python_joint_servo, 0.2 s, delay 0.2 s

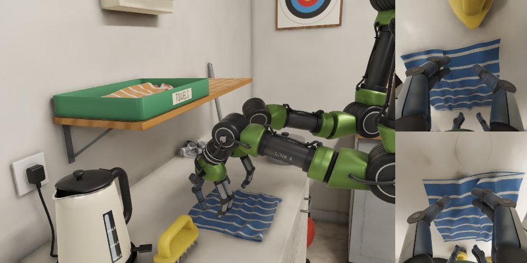R joints -33 6 98 -21 -71 -146, 498 9 52, -2 -1 -100, -100 -1 2, 39, tips 0 -28 146, 12 27 147, -12 28 147. L joints -1 -4 110 8 -67 167, 496 198 53, -2 0 -100, 97 -24 -2, 40, tips 0 30 146, 12 -27 147, -12 -27 147. Torso joints 760. Base. Camera 164 905 482, 44 -86 -26, -89 -44 -5
right.servo_j([-0.583, 0.102, 1.709, -0.375, -1.235, -2.553])
right.gripper.move(0.039)
right.move_thumb(0.000, -0.028, 0.146)
right.move_index(0.012, 0.027, 0.147)
right.move_middle(-0.012, 0.028, 0.147)
left.servo_j([-0.022, -0.078, 1.914, 0.147, -1.168, 2.914])
left.gripper.move(0.040)
left.move_thumb(0.000, 0.030, 0.146)
left.move_index(0.012, -0.027, 0.147)
left.move_middle(-0.012, -0.027, 0.147)
torso.move(0.760)
base.move(0.000, 0.000, 0.000)

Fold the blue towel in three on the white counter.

right.servo_j([-0.552, 0.143, 1.659, -0.357, -1.227, -2.573])
right.gripper.move(0.029)
right.move_thumb(0.000, -0.020, 0.144)
right.move_index(0.012, 0.021, 0.146)
right.move_middle(-0.012, 0.022, 0.146)
left.servo_j([-0.007, -0.026, 1.859, 0.149, -1.167, 2.913])
left.gripper.move(0.028)
left.move_thumb(0.000, 0.020, 0.144)
left.move_index(0.012, -0.020, 0.145)
left.move_middle(-0.012, -0.020, 0.146)
